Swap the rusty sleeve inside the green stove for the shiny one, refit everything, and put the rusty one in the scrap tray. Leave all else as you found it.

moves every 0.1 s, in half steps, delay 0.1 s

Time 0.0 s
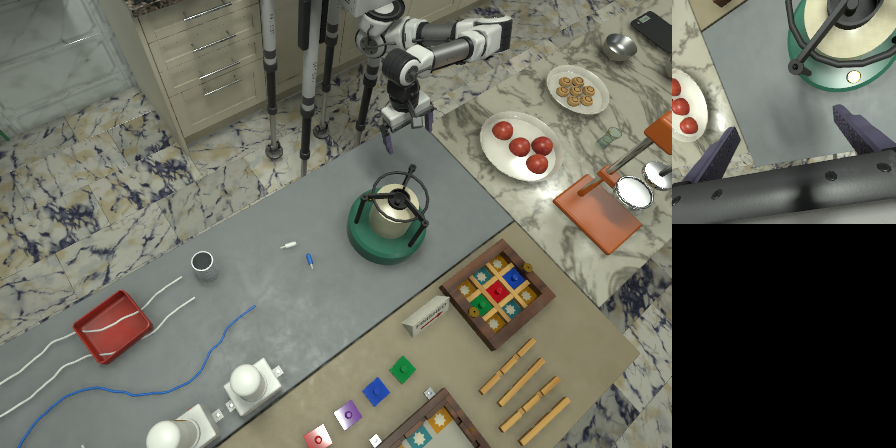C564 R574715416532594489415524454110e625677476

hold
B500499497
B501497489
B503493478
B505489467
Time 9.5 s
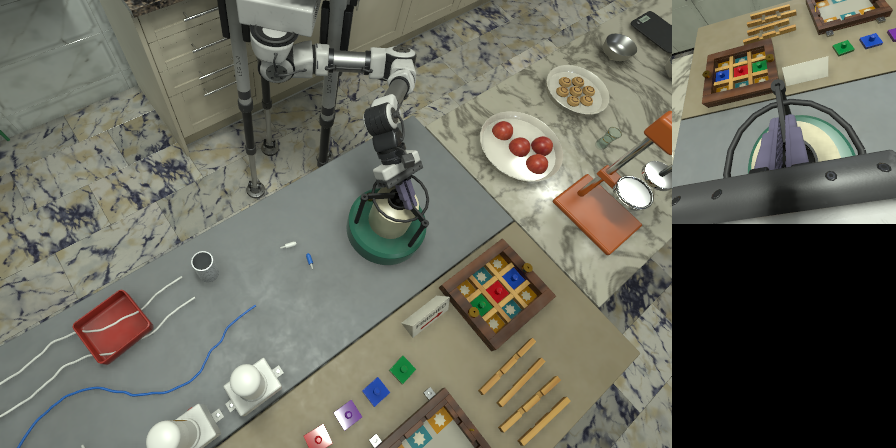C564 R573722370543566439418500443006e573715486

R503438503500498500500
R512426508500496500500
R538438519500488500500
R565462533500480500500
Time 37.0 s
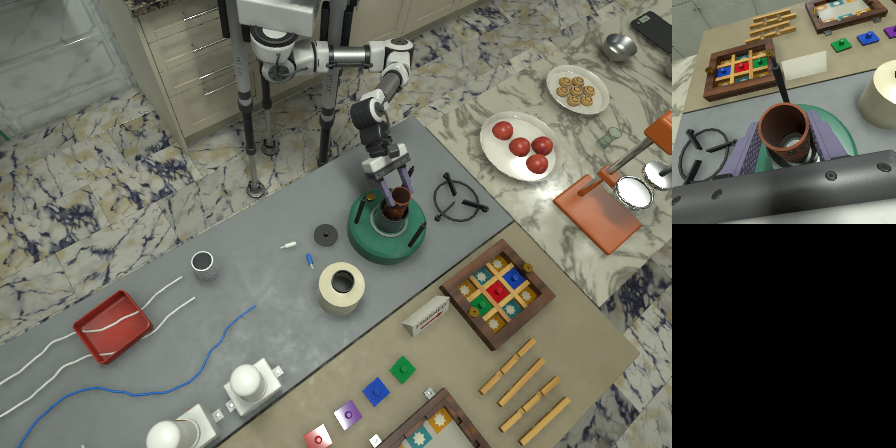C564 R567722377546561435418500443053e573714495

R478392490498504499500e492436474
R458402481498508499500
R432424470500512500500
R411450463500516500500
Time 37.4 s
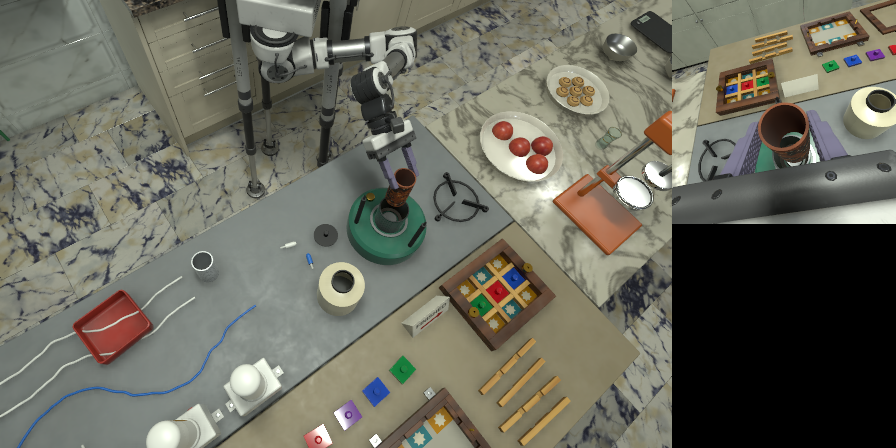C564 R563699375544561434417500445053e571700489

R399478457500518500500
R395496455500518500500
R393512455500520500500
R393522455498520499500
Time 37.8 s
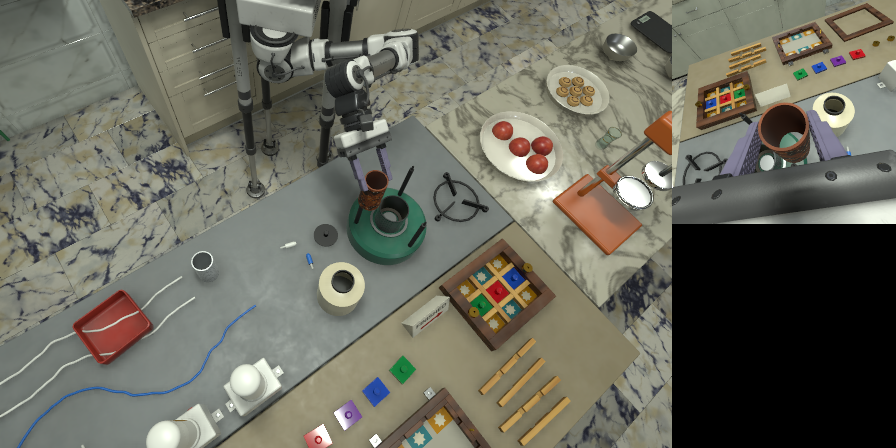C564 R542693366535561429410500455053e568693476

R397528456498518499500
R397532456500518500500
R396532458500518500500
R396532458500518500500
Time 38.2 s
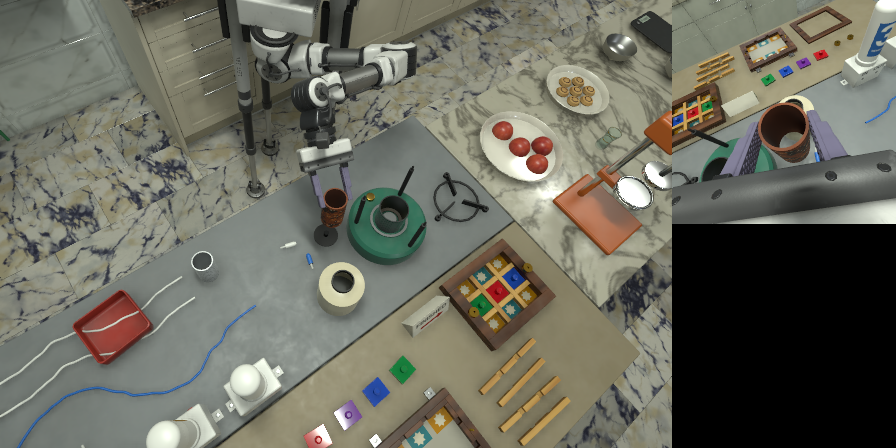C564 R519699357525561425405500468053e565691461

R398534458499518502500
R399534457499518502500
R399534457500520500500
R396532458500520500500
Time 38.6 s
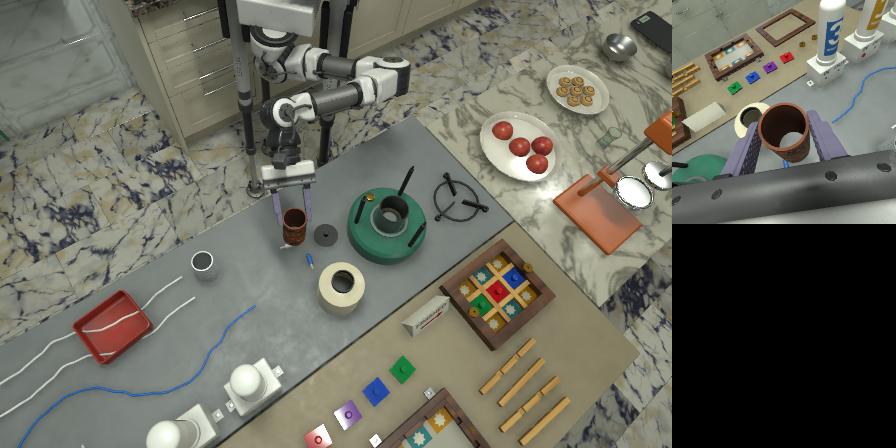C564 R497706347515561422402500481053e558691446

R396532458500518500500
R395532460500518500500
R397534460500518500500
R398532458499518502500
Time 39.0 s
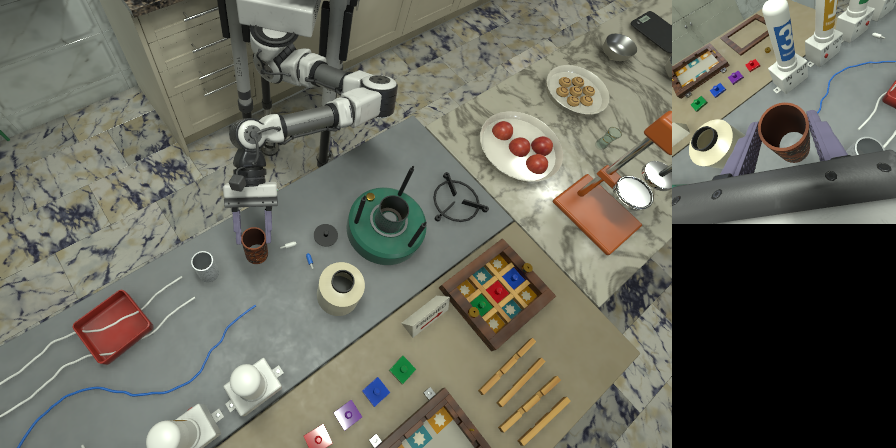C564 R475713338504561421400500495053e548693431

R398532458499518502500
R398532458498518499500
R398534458498518499500
R398532458500520500500
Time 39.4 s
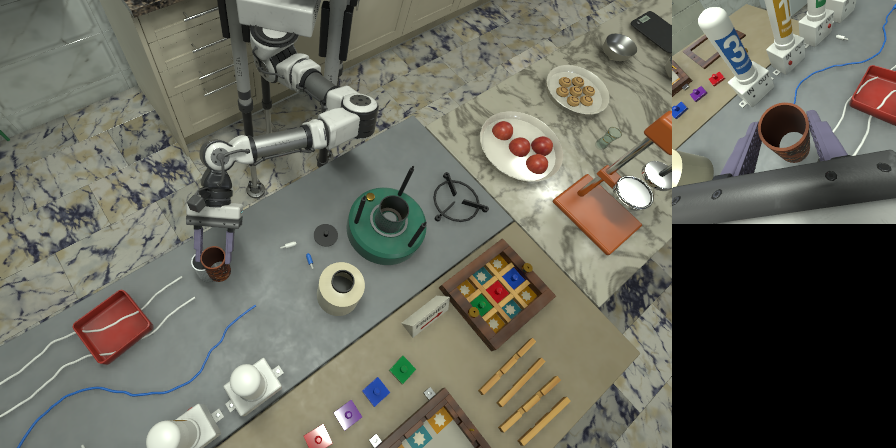C564 R452720329494561421400500508053e535696417

R397532460500520500500
R397532460499518502500
R398532458499518502500
R398532458500518500500
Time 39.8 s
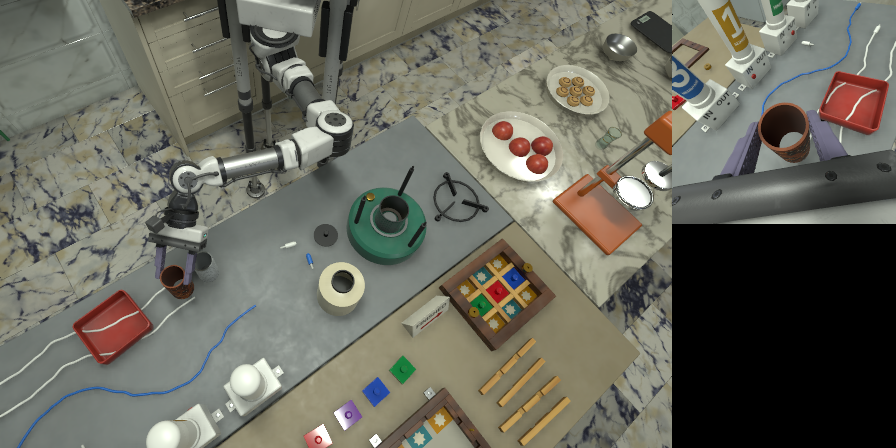C564 R430728320483561423402500522053e520701407

R398534458498518499500
R398532458497518501500
R398532458499518502500
R401530462500518500500
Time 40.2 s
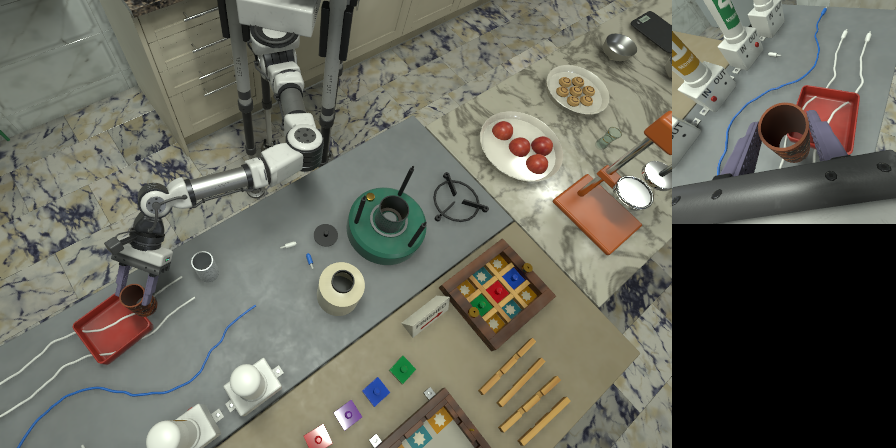C564 R408735311473561426406500535053e502707400

R420526468500514500500
R443518476499510502500
R471508486499506502500
hold
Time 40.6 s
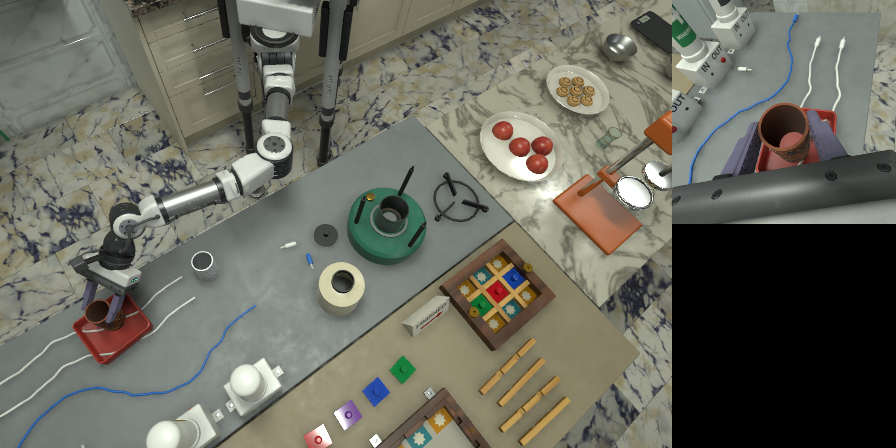C564 R390741304465561429410500545053e485712397

hold
R503500499
R501504498
R500520500
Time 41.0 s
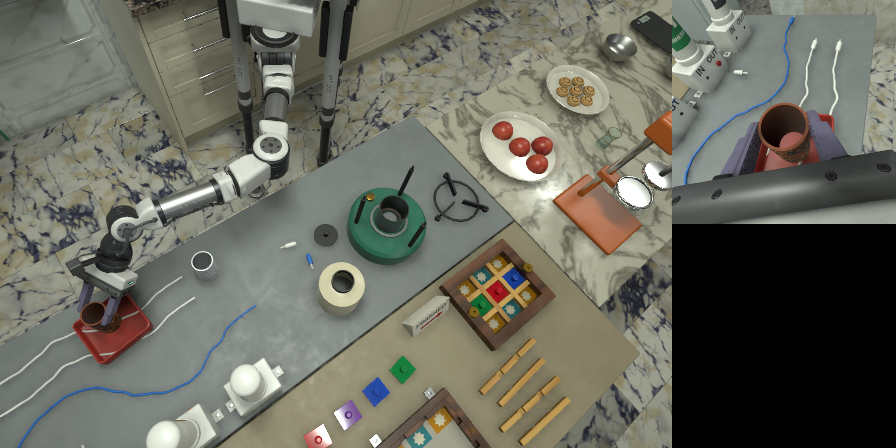C564 R389741304464561429411500545053e483712397

R500538500
R500548500
R500546500e501518498
R500536500e504508501
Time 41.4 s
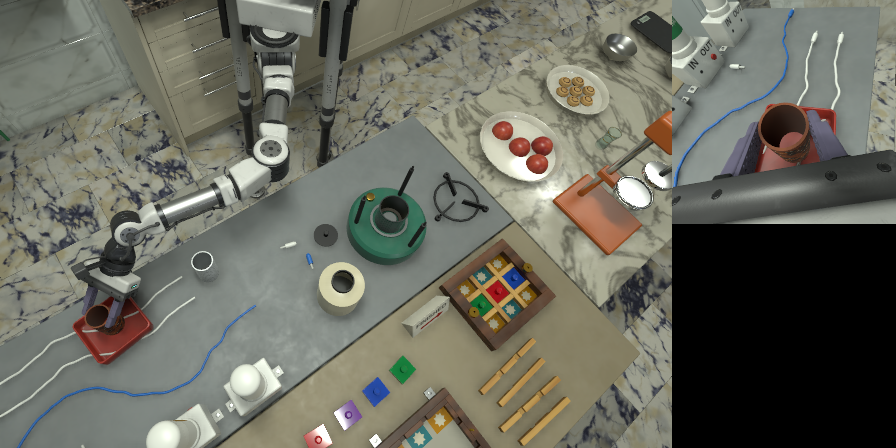C564 R389748304464561429411500545053e484716397

R502526501e499508497
R500514500
hold
hold
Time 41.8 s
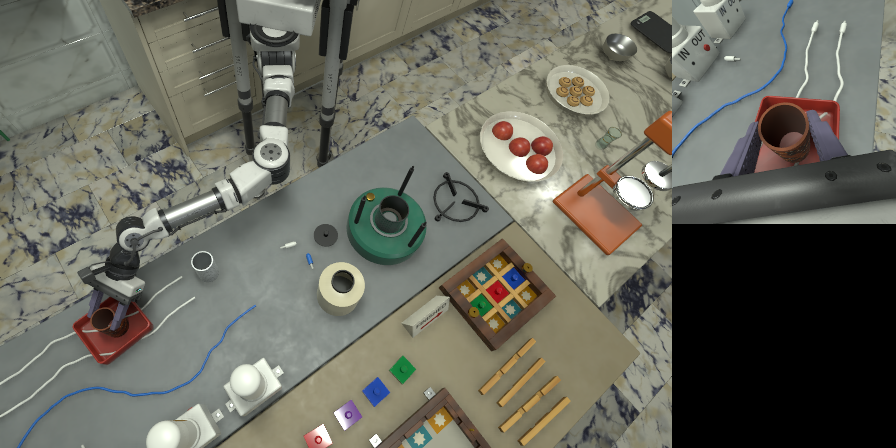C564 R389754304464561429411500545053e484718397

hold
R500498500500500500522
hold
hold
hold
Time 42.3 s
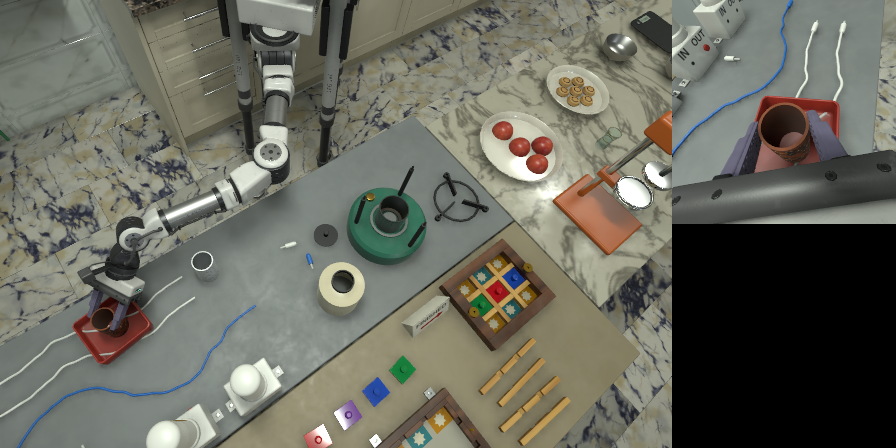C564 R389754304464561429411500545056e484718397

hold
hold
R500496500
R500472500
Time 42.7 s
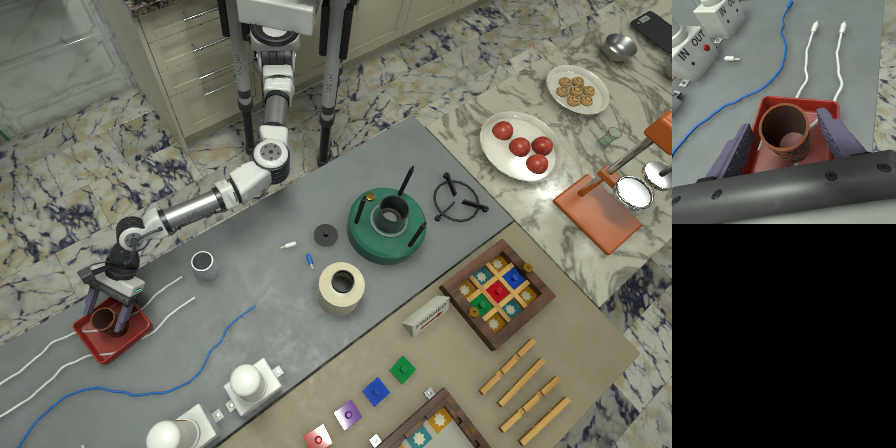C564 R389754304464561429411500545075e484718397

R502444501
R509422510
R524418521501498498500
R550438540501494498500
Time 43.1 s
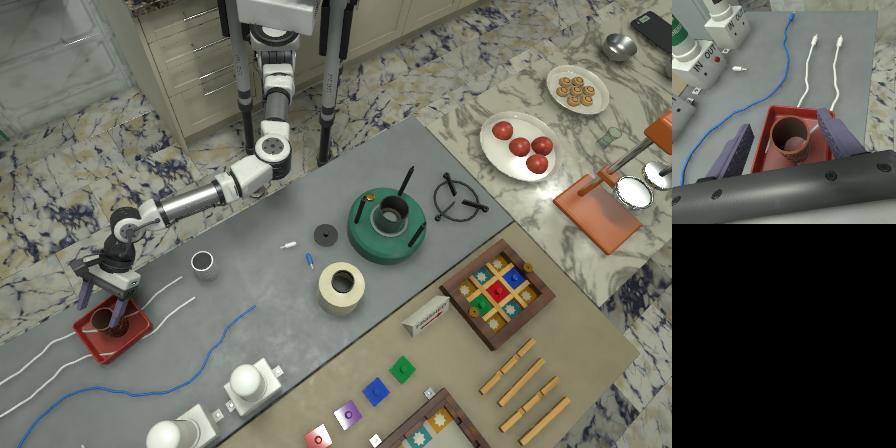C564 R390741305464561429411500545075e485713397

R573470557503492499500
R587498566503492499500
R588514569503492499500
R588522571503490499500
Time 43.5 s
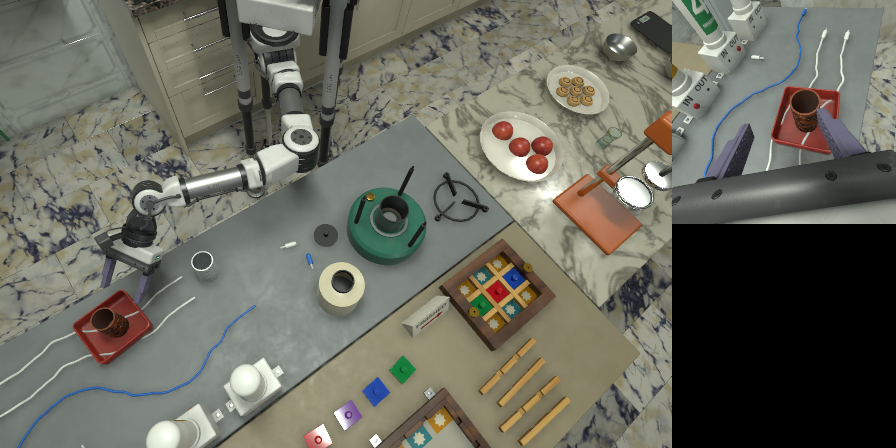C564 R406736318469562428408501540075e502707400

R590524571504490499500
R590526571504490499500e589502537
R590526571503490499500e587502543
R589526573503490499500e583500548
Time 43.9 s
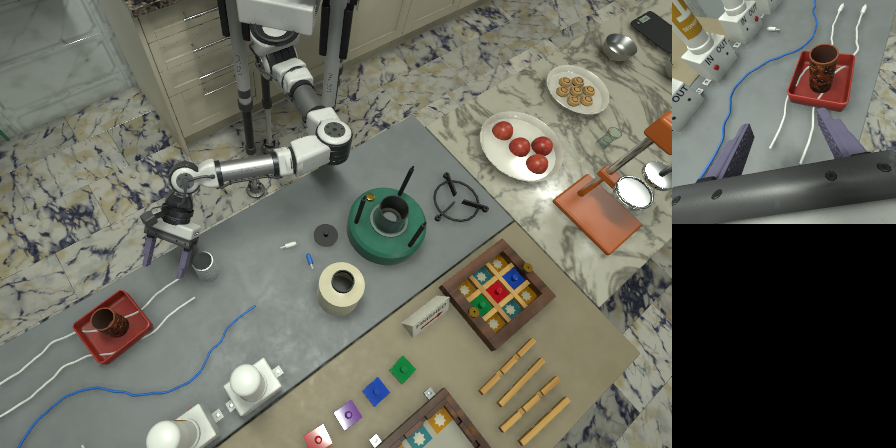C564 R425740333474563427406500534075e522707407

R586526570504492499500
R571520556503492499500
R553516542503494499500
R528510522
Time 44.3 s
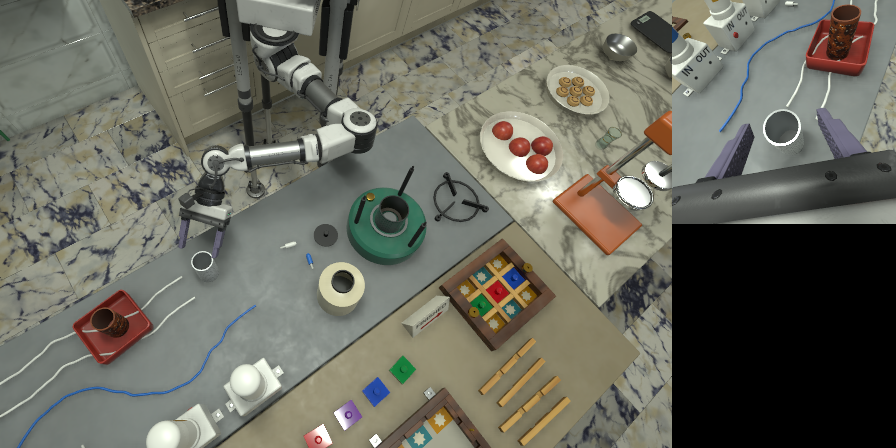C564 R441744347479564426404500528075e538708417

hold
R500502500
hold
R499504497
R495514490
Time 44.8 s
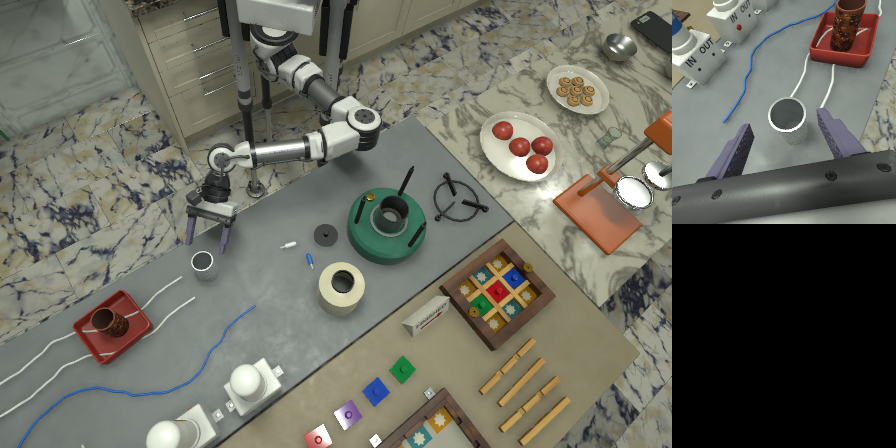C564 R444745348479565427404500527075e541709419

R492526480
R490534473
R491536471
R491530476
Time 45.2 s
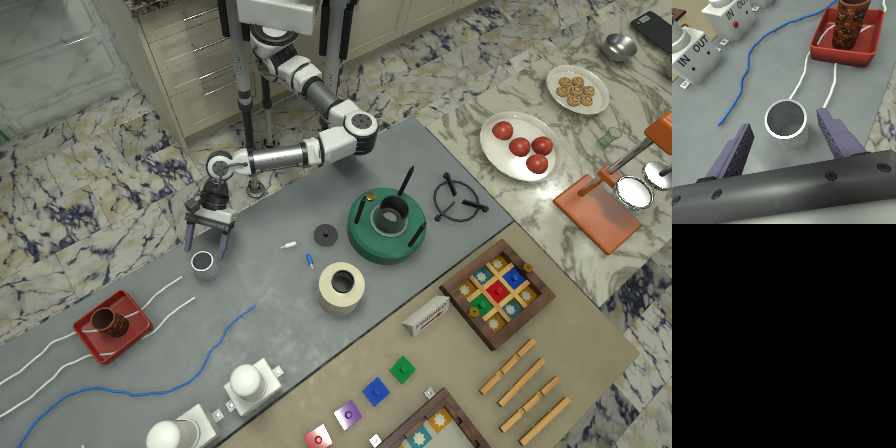C564 R442750345479565427404500527075e539712417

R493522483
R495510490
hold
hold
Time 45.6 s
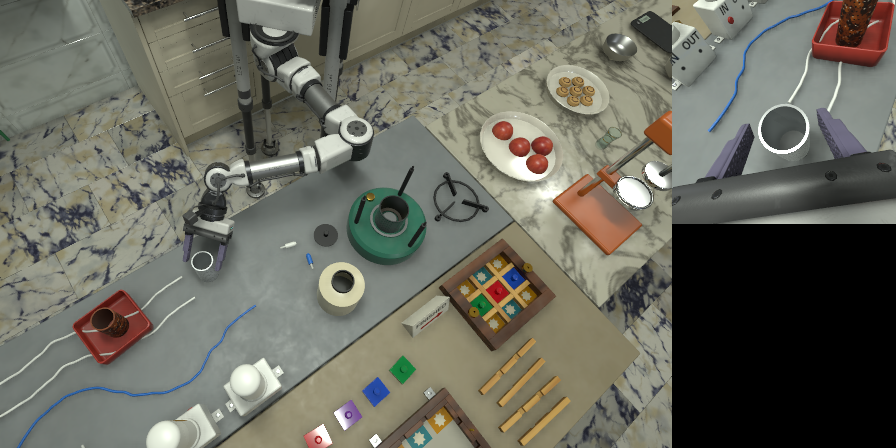C564 R441755341479565427404500527075e537715415

R501500503500500500467
hold
R500500500
hold
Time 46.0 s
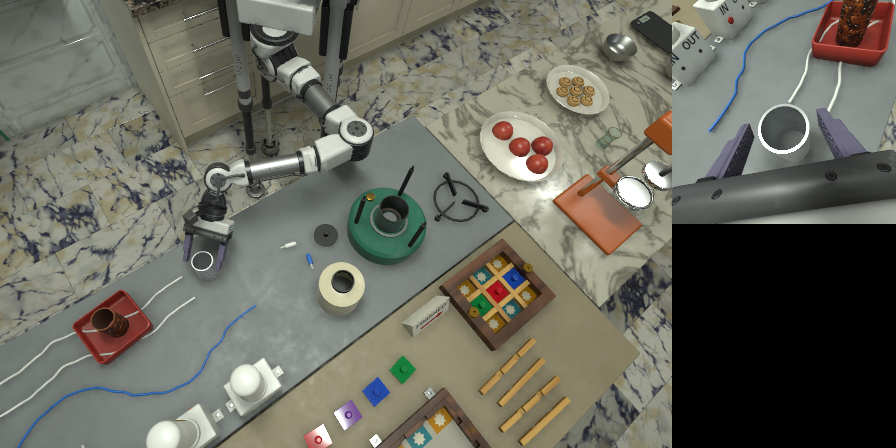C564 R441755341479565427404500527075e537715415

hold
hold
hold
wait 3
R502472501
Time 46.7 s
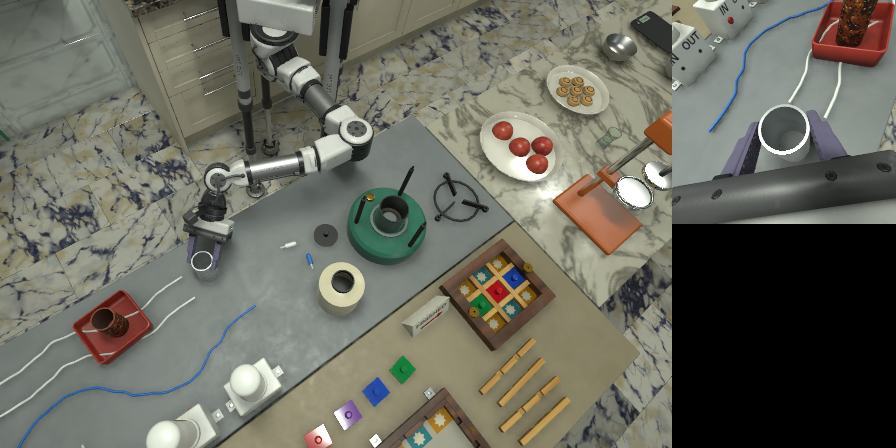C564 R441755341479565427404500527053e537715415

R508440503500498500500e502462505
R525414508500494500500e515442518
R544406513500490500500e524444527
R568410517500486500500e537452540
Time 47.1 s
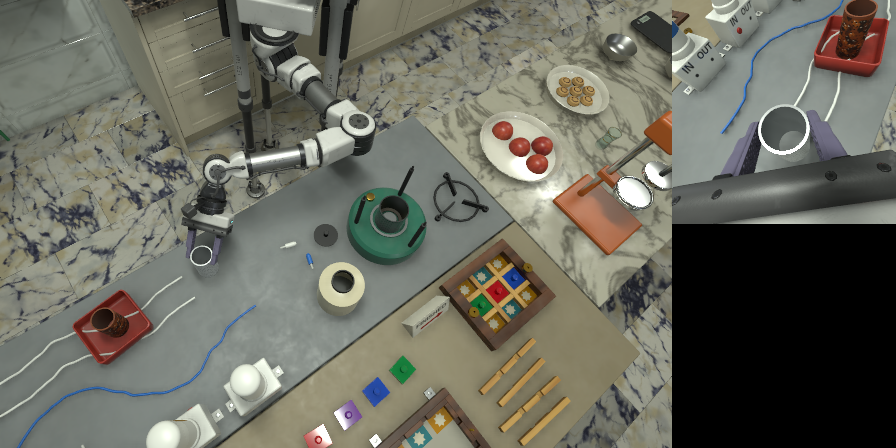C564 R443744341481565427403500526053e538708417

R581420522500484500500e544460549
R591434525500482500500e548468557
R599444526500480500500e548470563
R603452527500480500500
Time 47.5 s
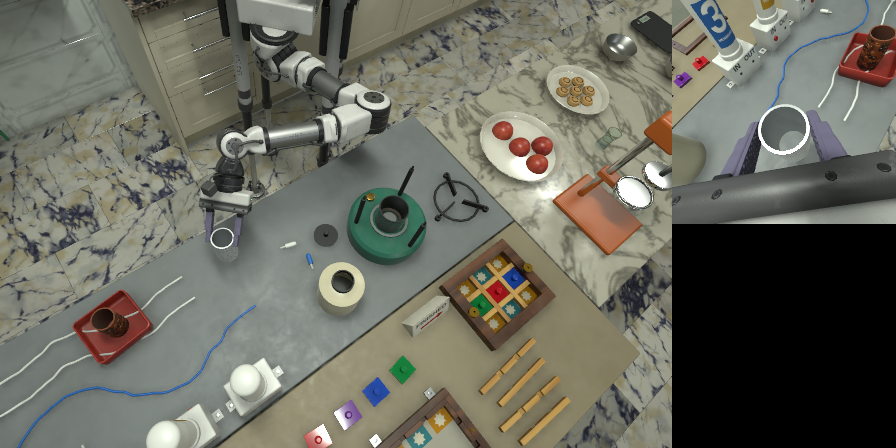C564 R460727346489565425401500514053e547699427

R605454528500480500500
R607458528500478500500
R606458530500478500500
R606458530501478498500
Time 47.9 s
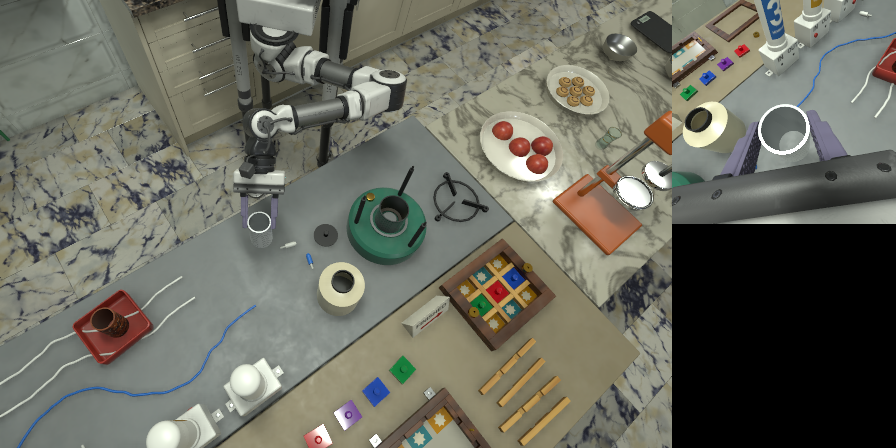C564 R482717352500565424400500499053e558695442

R607458528501478498500
R607458528500478500500
R606458530500478500500
R606458530500478500500
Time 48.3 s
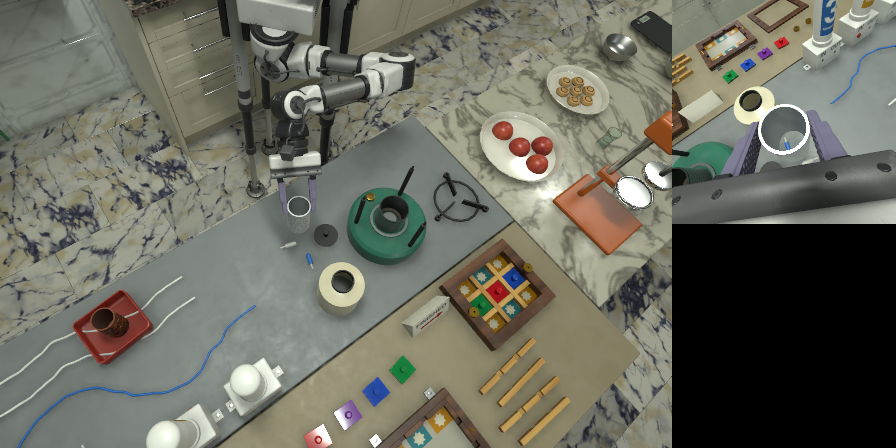C564 R505708358513565425401500483053e564694458

R606458530500478500500
R608458531500478500500
R608462531500478500500
R610470532500478500500
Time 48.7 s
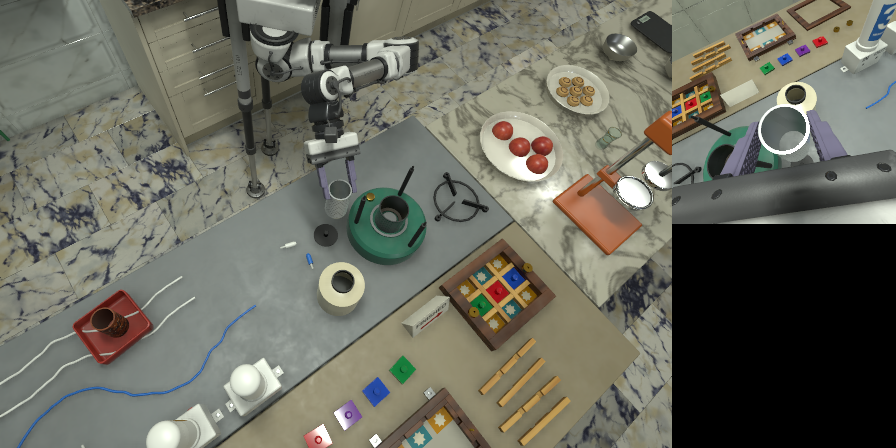C564 R528699365525565428406500467053e568693471

R612480532500478500500
R612496532501478498500
R608516531501478498500
R590550527498480499500
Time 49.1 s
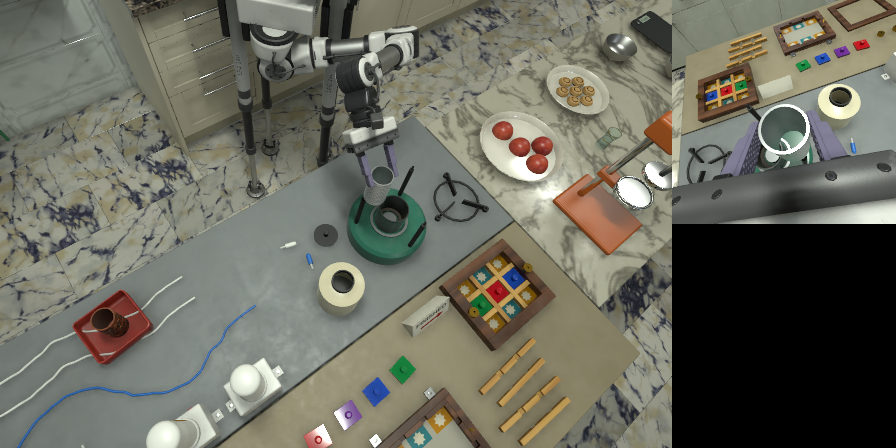C564 R552695372536565433412500452053e570694483

R569580520498486499500
R540600512500492500500
R517608506
R504610501
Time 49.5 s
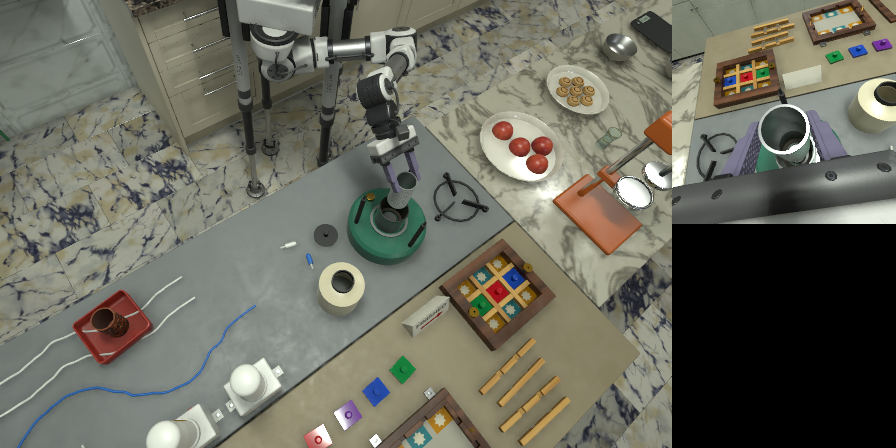C564 R567710377543565437418500443053e572704492

R500604500
R500578500
R500550500500498500500
R500524500
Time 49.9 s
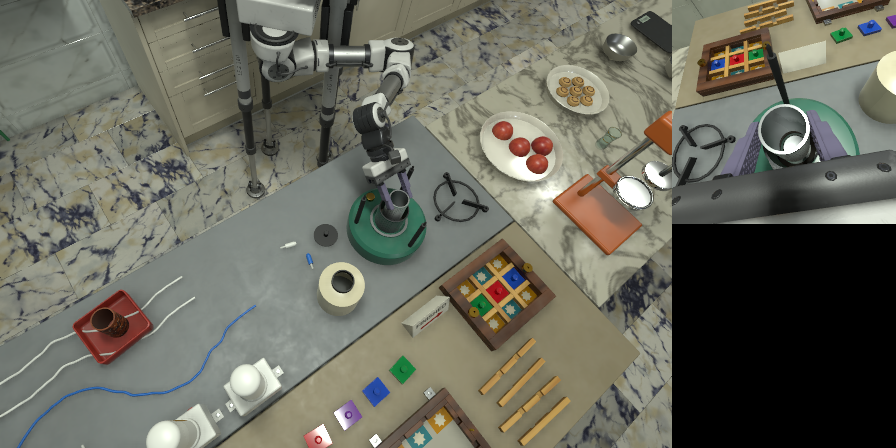C564 R568731377543565437418500443053e573717495

hold
hold
hold
R499500502
R499504502
